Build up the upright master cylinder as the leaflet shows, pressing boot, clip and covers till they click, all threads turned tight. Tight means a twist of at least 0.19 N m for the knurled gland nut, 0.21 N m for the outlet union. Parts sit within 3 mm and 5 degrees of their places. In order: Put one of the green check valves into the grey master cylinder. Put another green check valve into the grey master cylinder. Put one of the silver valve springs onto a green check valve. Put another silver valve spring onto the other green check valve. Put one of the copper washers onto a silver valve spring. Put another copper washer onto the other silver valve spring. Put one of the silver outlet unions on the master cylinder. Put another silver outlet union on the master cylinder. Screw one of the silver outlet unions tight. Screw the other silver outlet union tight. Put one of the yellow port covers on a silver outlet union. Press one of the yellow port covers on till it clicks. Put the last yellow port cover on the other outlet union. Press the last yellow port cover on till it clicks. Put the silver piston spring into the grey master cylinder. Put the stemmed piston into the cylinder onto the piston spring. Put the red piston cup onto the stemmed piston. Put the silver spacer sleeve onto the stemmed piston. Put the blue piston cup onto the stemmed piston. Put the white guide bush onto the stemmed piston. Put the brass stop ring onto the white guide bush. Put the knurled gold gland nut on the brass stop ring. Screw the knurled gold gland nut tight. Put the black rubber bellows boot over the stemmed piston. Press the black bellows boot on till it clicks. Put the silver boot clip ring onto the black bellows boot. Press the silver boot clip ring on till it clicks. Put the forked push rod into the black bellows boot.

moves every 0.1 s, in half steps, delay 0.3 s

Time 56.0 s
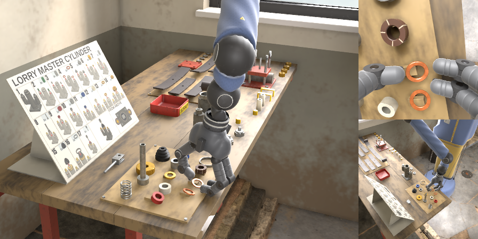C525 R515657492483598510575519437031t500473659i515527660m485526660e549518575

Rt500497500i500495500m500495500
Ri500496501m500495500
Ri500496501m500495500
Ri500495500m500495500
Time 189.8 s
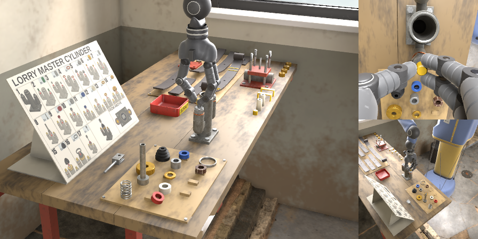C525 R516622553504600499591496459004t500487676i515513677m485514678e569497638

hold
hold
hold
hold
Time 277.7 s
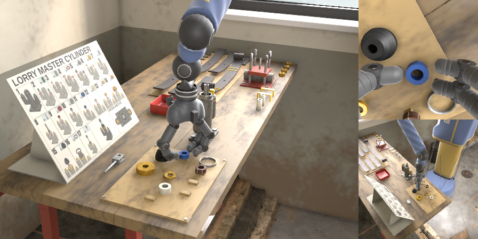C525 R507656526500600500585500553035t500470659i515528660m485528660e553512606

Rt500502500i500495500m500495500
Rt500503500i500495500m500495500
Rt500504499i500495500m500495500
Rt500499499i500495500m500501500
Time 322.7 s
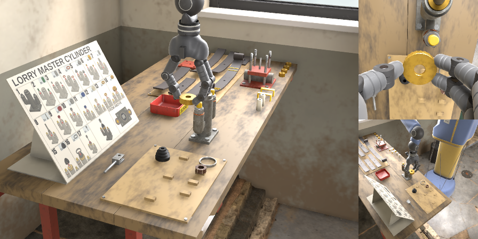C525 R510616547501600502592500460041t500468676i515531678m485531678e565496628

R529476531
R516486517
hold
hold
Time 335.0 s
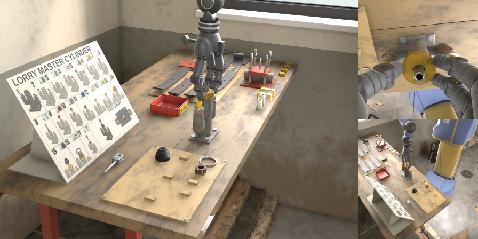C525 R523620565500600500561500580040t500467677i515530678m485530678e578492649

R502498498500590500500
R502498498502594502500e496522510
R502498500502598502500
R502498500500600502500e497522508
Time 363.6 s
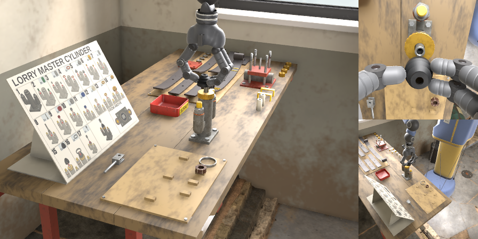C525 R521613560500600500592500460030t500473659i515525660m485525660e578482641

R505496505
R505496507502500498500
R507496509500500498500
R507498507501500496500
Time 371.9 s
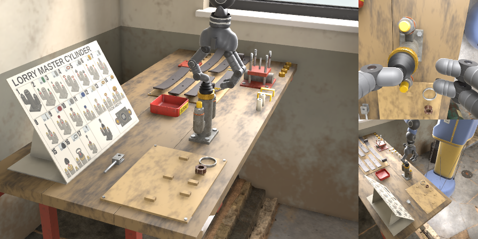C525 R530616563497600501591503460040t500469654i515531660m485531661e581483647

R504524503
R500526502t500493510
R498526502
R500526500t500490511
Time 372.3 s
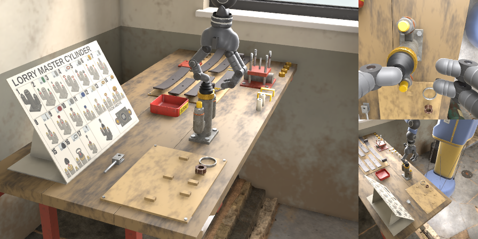C525 R530616563496600501591504460040t500469655i515531660m485531661e581483647

R502526498t500488511
R505526495t500486512
R507528493t500485512
R507528495t500484512
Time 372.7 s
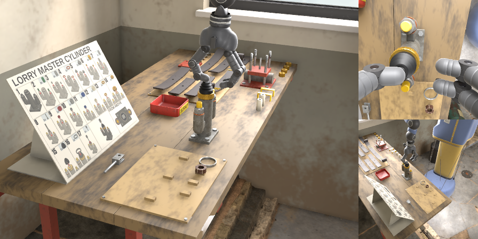C525 R529615563496600501591504460037t500472656i515531660m485531661e581484647

R507526497t500484512
R506518499t500483511
R504506499
R502494498t500484510e502498502
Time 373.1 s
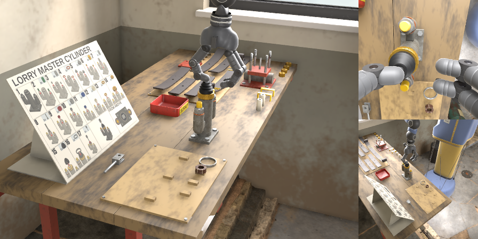C525 R530615563496600501591504459039t500470657i515531660m485531661e581483647

R500486500t500484508e504492501
R502490500t500487505
Rt500493502
Rt500498500
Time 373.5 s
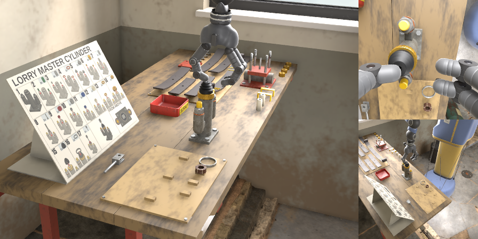C525 R530613562498600500592502460046t500463664i515531660m485531661e582482647

Rt500507496
Rt500511493
Rt500510494
R503498482t500506496i500505502m500505502
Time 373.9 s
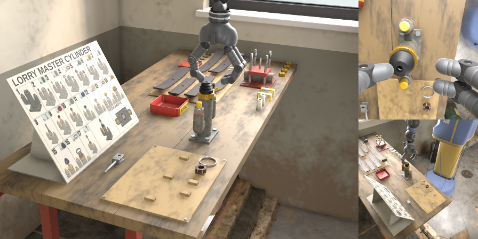C525 R530613563500600500592500460054t500455666i515531660m485531661e582481647

R495500459t500499500
R488514435500502500500
R485532417500506500500e450524435
R484544408500512500500e443530424
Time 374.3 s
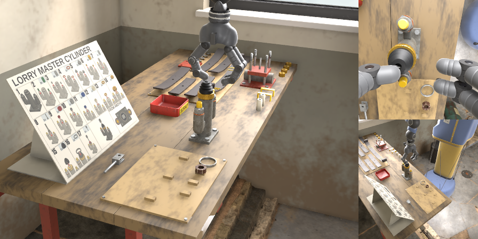C525 R530612561500600500592500460046t500465660i515534661m485534662e582481646

R483546406500518502500e444538422
R483546406500520502500e447544425
R485546406500520502500e451546425
R486552411500518502500e453554428
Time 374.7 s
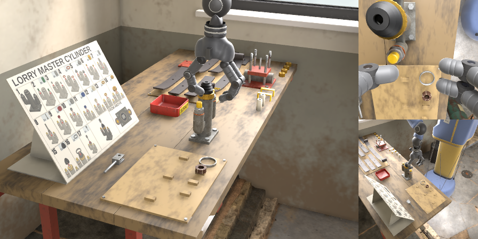C525 R526620544501600500589499454051t500463661i515536662m485536662e572485632

R486560421500518502500e458558434
R489568440498518502500e464560448
R496568463498516502500e473558467
R501562484500512502500e480552485
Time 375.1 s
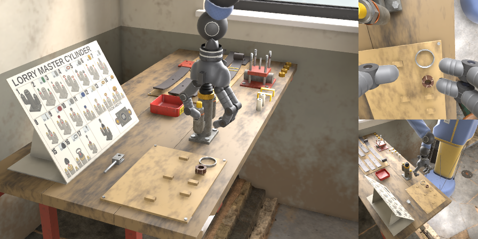C525 R522631525501600501581500442051t500463661i515536662m485536662e561494615

R503554494500508502500e485546494
R500532498e490530496
R502514498500502502500
hold
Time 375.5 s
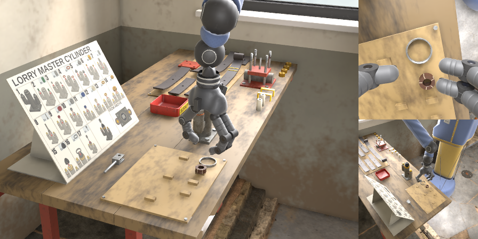C525 R521645518501600500574500433051t500463661i515536662m485536662e555505606

hold
hold
R509518509
R517538519
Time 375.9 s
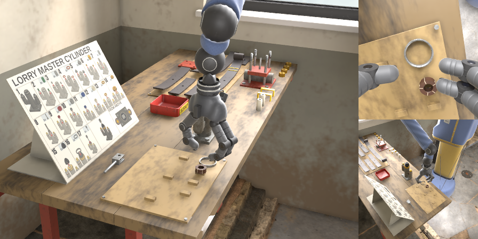C525 R521648518500600500573500432051t500463661i515536662m485536662e554509606

R516544517
R509534508
R504518501
hold
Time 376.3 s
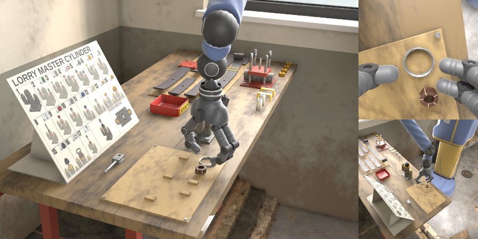C525 R523654520500600500573500432051t500463661i515536662m485536662e554511607

hold
hold
Rt500505498i500496498m500496498
Rt500506498i500495498m500495498
hold
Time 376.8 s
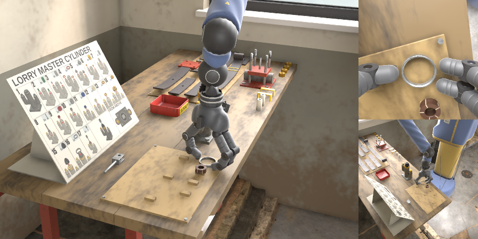C525 R523657521500600500573500432051t500463661i515536662m485536662e553515608

Rt500502499i500495499m500497499
Rt500505500i500495500m500494500
Rt500507500i500495500
Rt500501500i500499500m500495500
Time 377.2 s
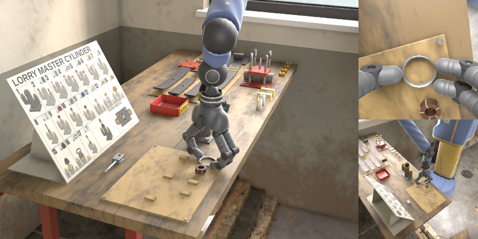C525 R523657521500600500573500432041t500468659i515532660m485532661e553515608

Rt500501498i500498498m500498498
R502500498t500503498i500496498m500496498
Rt500504498i500497499m500497498
hold
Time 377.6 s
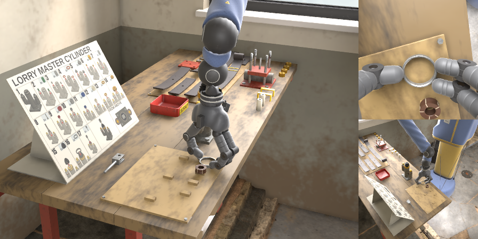C525 R523657521500600500573500432038t500469660i515530661m485530661e553515608

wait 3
R502476498500498500500e504484501
R502452498500496500500e509468506
R500428500500494500500e515454510
R501416506500490500500e518448515
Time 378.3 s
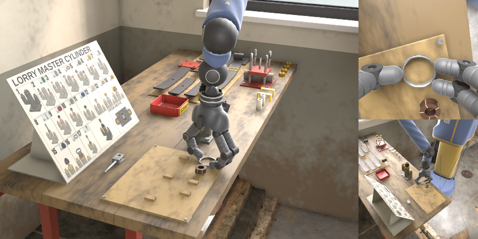C525 R523657521500600500574500432039t500468659i515530660m485529660e553515608

R501408520500488500500e524442526
R502410535500488498500e530442539
R500418553500488498500e536446554
R501426567500488498500e539452559
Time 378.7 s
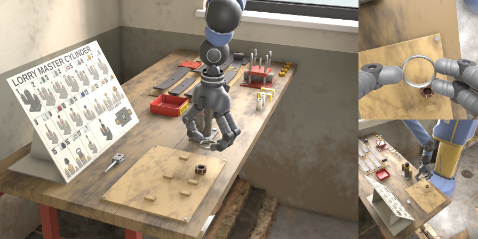C525 R523640523499600500578500438038t500468659i515529660m485529660e558501612

R502434575500488498500
R500434577502488500500
R502436577502486500500
R502436577502486498500e547462560
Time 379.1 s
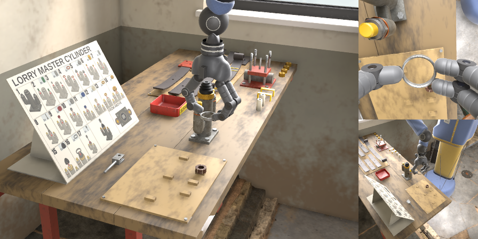C525 R523626535500600499583500444038t500468659i515529660m485529660e564492621

R502438577500488498500e548464556
R502444573500490498500e546470552
R502466565502490500500
R501492555502490500500
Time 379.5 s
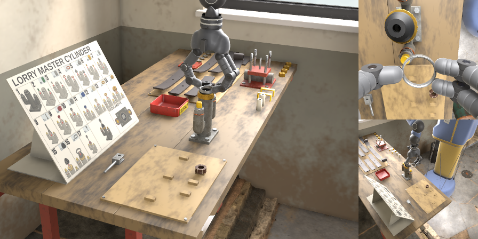C525 R523612552500600499588500453038t500468659i515529660m485529660e574484636

R501516533
R500530510502496500500
R502522498502498500500
R503506496
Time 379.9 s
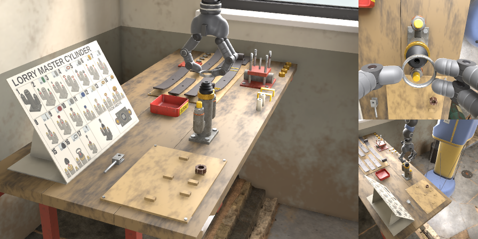C525 R524607565500600499591500459038t500468659i515529660m485529660e583479646

hold
hold
hold
R501500496
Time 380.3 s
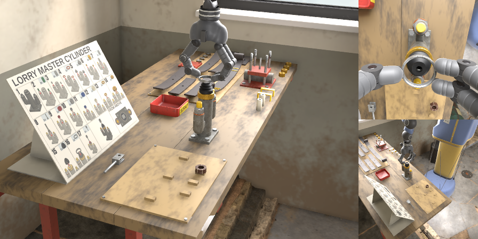C525 R523612566500600500592500460038t500468659i515529660m485529660e582482647

R501502494
hold
R502500498
R502502498
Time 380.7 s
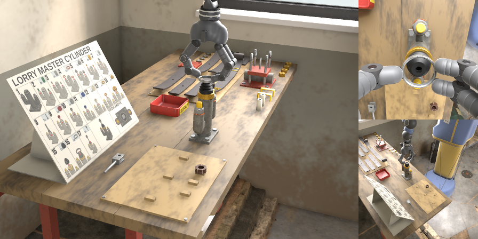C525 R523612566500600500592500460038t500468659i515529660m485529660e582482647

R502504498
hold
R502504498
R502506498
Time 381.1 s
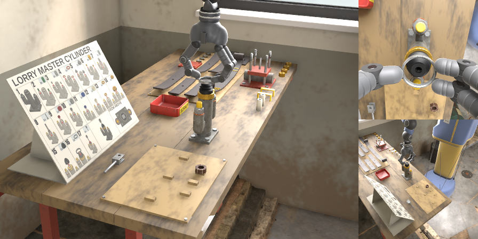C525 R523613565500600500592500460038t500468659i515529660m485529660e581483647

R502508498
R502508498
R503508496
R503508496e494504497
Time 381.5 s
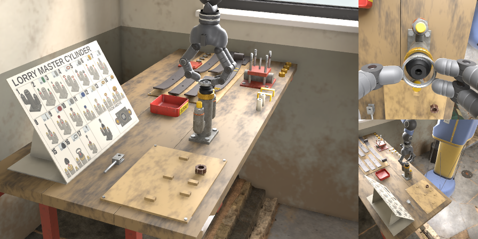C525 R523615566500600500592500460038t500468659i515529660m485529660e581484647

R502508498
R502508498
R502508498
R500508498
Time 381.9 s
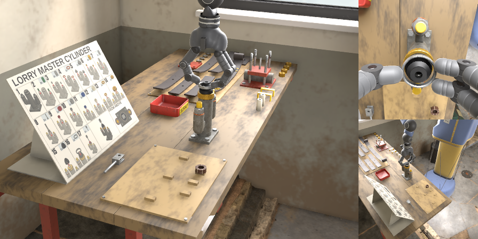C525 R523617565500600500592500460038t500468659i515529660m485529660e580485646

R501508496
R503508496
R503504496
R502500498
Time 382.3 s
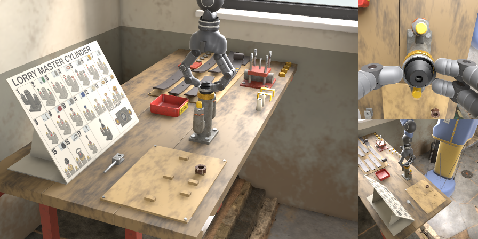C525 R523619566500600500592500460038t500468659i515529660m485529660e579486646

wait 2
Rt500502499i500499499m500499499
Rt500501500i500499500m500499500
Rt500498500i500502500m500502500
Rt500497500i500503500m500503500
Rt500496500i500504500m500504500
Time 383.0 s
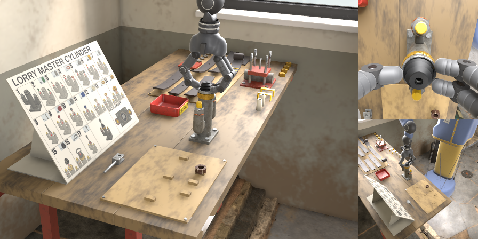C525 R523621565500600500592500460039t500468659i515530660m485530660e579487646

hold
Rt500499500
hold
hold
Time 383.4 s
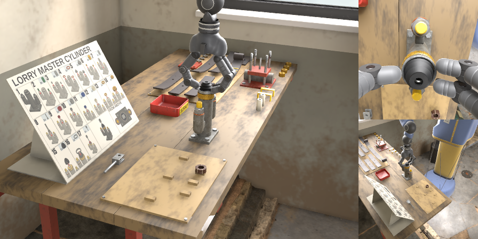C525 R523621565500600500592500460044t500466659i515532660m485532660e579487646

hold
R505490497
R505484497
R504486499
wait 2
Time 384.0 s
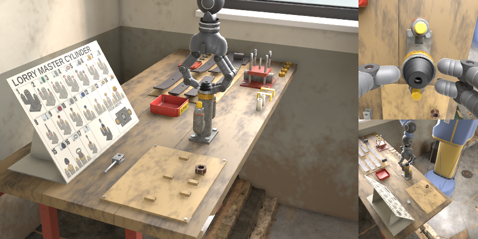C525 R523620565500600500592500460046t500465659i515534660m485534661e579486646

hold
Rt500504500i500495500m500494500
hold
Ri500495500
Rt500502499i500499499m500499499
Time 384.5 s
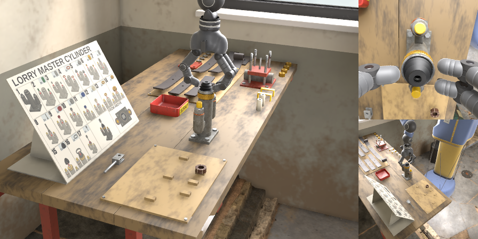C525 R524619566500600500592500460046t500465659i515534660m485534661e579486646

Rt500504499i500498499m500498499
Rt500500499i500499500m500499500
Rt500501500i500498500m500498500
Rm500499500
Rt500502500
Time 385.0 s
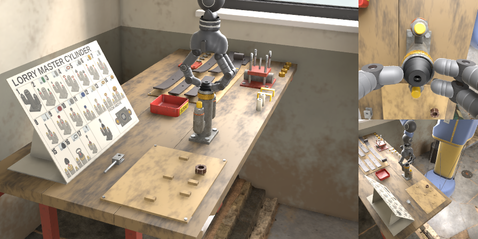C525 R524619566500600500592500460036t500470658i515528660m485528660e579486646

Rt500501500
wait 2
R503502496
R501508496
R500512498
R502512498e492528509
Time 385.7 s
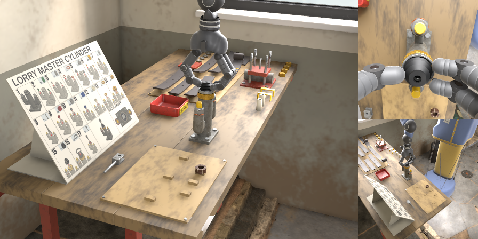C525 R524619566500600500592500460033t500471658i515527660m485527660e579486646

R502514498t500501501i500501501m500501501e490538513
R502520498e490540513
R502524498i500501502m500502502e489532506
R502528498t500501501i500500501m500500501
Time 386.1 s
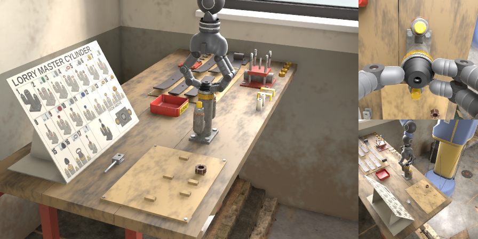C525 R524620565500600500592500460033t500471658i515526659m485526658e579488647

R504528499t500502501i500498501m500498501
R504526499
R502516498
R502504498m500499502
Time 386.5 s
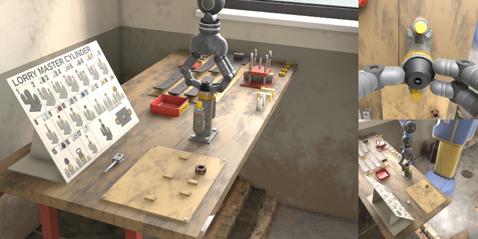C525 R523621565499600500592500460033t500471656i515527658m485527658e578491648

R502492498
R504484499
R504484499t500499501i500501501m500501501
Rt500499501
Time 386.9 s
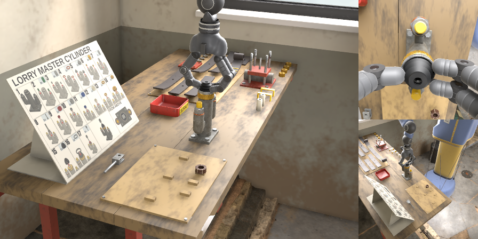C525 R523620565500600500592500460032t500472657i515526659m485526659e578492649

hold
hold
R502482498t500496500i500504500m500504500
R502470498
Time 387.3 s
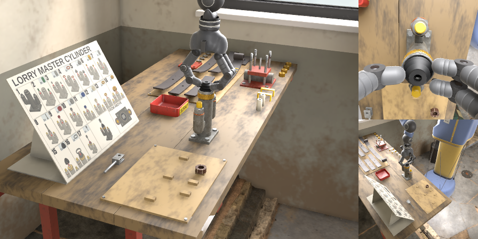C525 R524619565500600500592500460032t500472658i515526660m485526660e579490649

R503474496
hold
hold
hold
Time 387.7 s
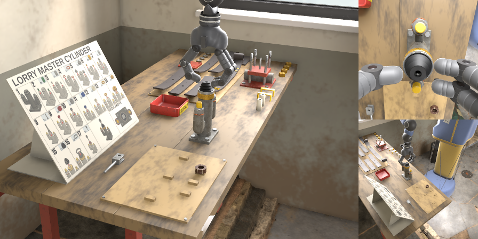C525 R524615565500600500592500460039t500468659i515530660m485530660e580489649

hold
R502498498m500501501
Rt500493507i500507507m500507507
Rt500477517i500526517m500526517
Rt500457519i500546518m500545518
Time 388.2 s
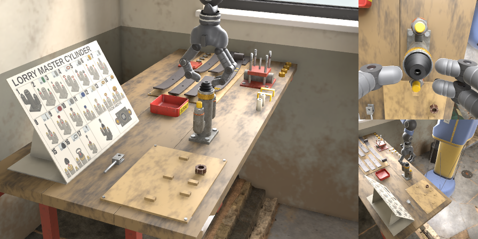C525 R524615565500600500592500460040t500468659i515530660m485530660e580488649

Rt500452510i500549509m500549509
Rt500470502m500532501
Rt500482497i500515498m500515498
hold
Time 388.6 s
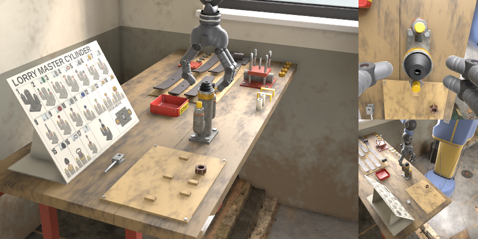C525 R524615565500600500592500460091t500444676i515557677m485557677e580489649

Ri500502500
hold
R501496496t500505500i500495500m500495500
R489490490t500513500i500488500m500487500
